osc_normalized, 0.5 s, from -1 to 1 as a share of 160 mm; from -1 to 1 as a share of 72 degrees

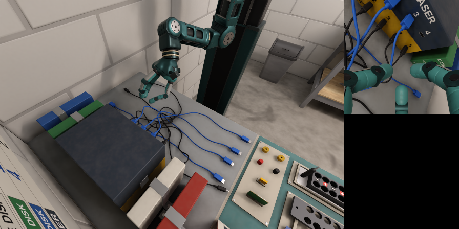R 477 -83 129, 74 -19 -65, 11 -92 39, 28, tips 0 -22 152, 19 11 152, -19 11 153. Base. Camera 779 236 542, -53 -36 -77, -59 81 3

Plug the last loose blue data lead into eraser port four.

[0.090, -0.516, -0.311, 0.008, 0.002, -0.401, 0.63, 0.000, 0.000, 0.000, 0.000, 0.000, 0.000, 0.000, 0.000, 0.000, 0.000, 0.000, 0.000]
